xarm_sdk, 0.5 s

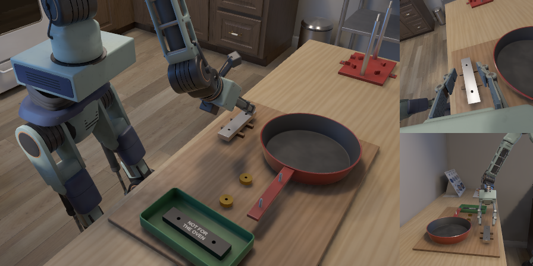R 475 72 94, 11 75 -65, 99 -15 -1, 56. Camera 763 -743 642, -35 72 -60, 90 45 1
arm.set_servo_cartesian([474.8, 72.0, 93.8, -179.6, -49.5, 81.3])
arm.set_gripper_position(344)

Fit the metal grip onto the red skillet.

arm.set_servo_cartesian([475.2, 72.7, 85.6, -179.9, -50.0, 81.8])
